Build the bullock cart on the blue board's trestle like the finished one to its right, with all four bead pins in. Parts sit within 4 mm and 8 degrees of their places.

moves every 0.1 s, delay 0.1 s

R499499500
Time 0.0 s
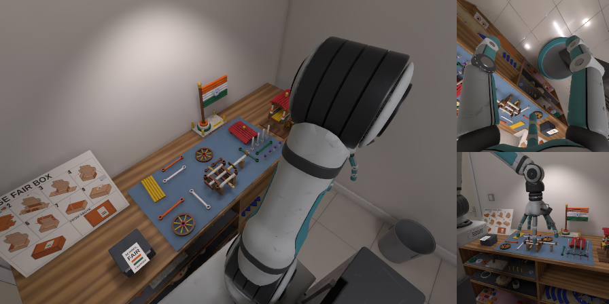C548 R586651371500600500424500435158t500410647i585472647m553573647r447573647l415472647e533534303

R499494500
R500487499
R500484499500504500500
R499486500500509500500
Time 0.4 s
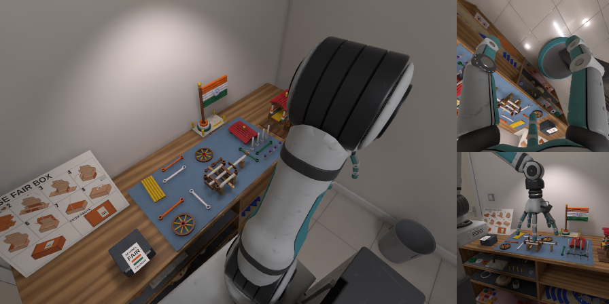C548 R586647370500600500424500435158t500410647i585472647m553573647r447573647l415472647e532534301

R499489500500517500500
R500491500500524500500
R500493500500528500500
R500493499500530500500
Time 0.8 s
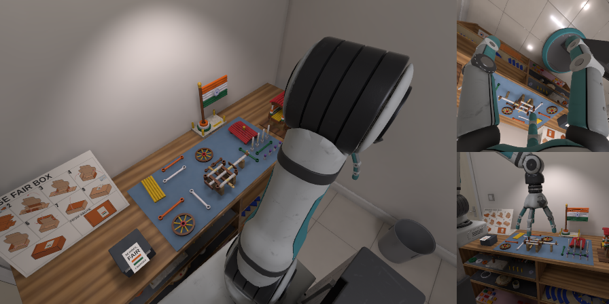C548 R586642371500600500406500465158t500410647i585472647m553573647r447573647l415472647e530533299

R499493499500530500500
R499493500500529500500
R499493500500528500500
R500493500500528500500
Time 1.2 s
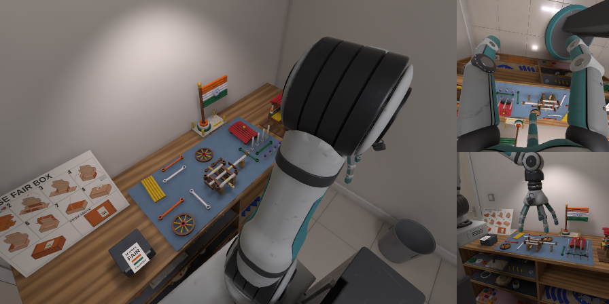C548 R586640371500600500400500505158t500410647i585472647m553573647r447573647l415472647e530533299

R500495500500522500500
R500497500500513500500
R499499500500506500500
hold
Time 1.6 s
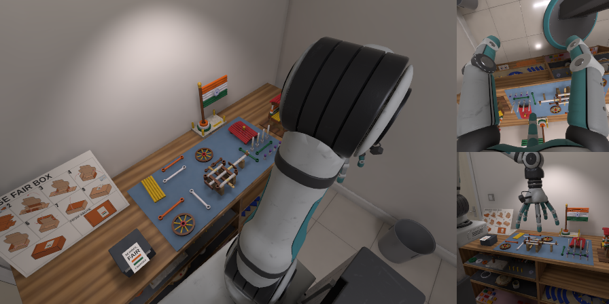C548 R586638371500600500405500533158t500410647i585472647m553573647r447573647l415472647e529533298

hold
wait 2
B500499500
B500491503
B501478507
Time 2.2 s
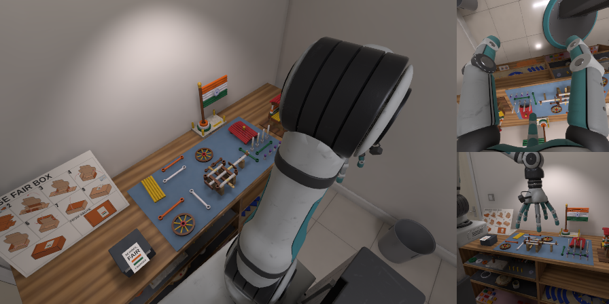C548 R586638371500600500406500533158t500410647i585472647m553573647r447573647l415472647e529532298

B502464511
B503454514
B504448517
B504447517
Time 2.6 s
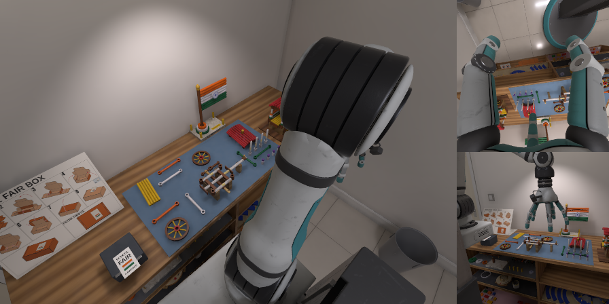C548 R586638371500600500406500533158t500410647i585472647m553573647r447573647l415472647e530533299

B503451516
B502459513
B502470510
B501484505
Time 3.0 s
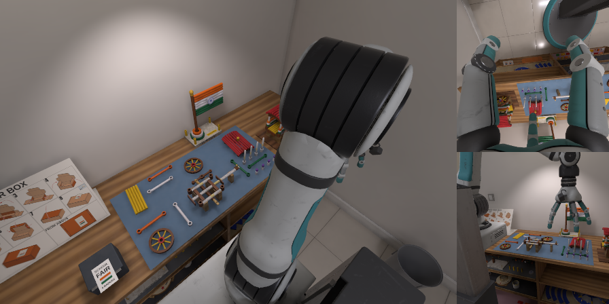C548 R585639370500600500406500533158t500410647i585472647m553573647r447573647l415472647e529533298

hold
hold
hold
hold
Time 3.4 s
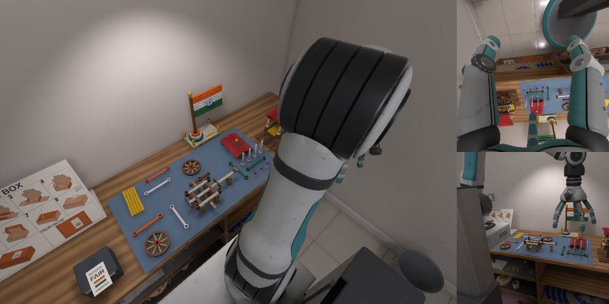C548 R585638370500600500406500533158t500410647i585472647m553573647r447573647l415472647e528532297

R502501501
hold
hold
hold
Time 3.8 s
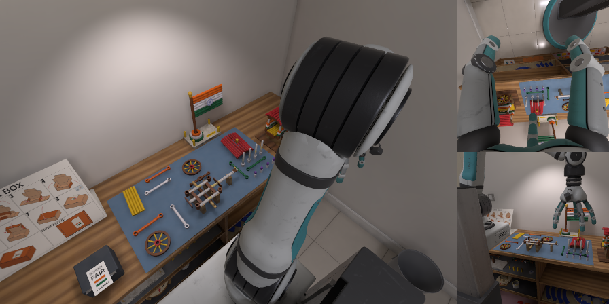C548 R586638371500600500406500533158t500410647i585472647m553573647r447573647l415472647e529533298

hold
R500505500e500505500
R500513500e500513500
R499518500e500519500
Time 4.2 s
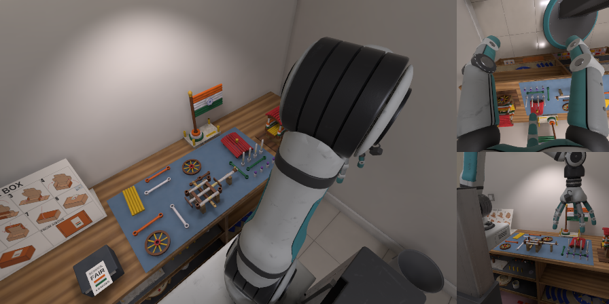C548 R586639371500600500406500533158t500410647i585472647m553573647r447573647l415472647e529532298

R499518500e499520499
R499513499e499515499
R500506499e500507499
hold
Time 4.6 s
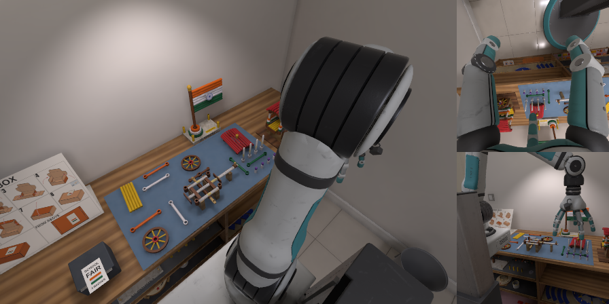C548 R586638370500600500406500533158t500410647i585472647m553573647r447573647l415472647e529532298

hold
hold
hold
R499491501
R498484503t500502500i498501500m499499500r501499500l502501500
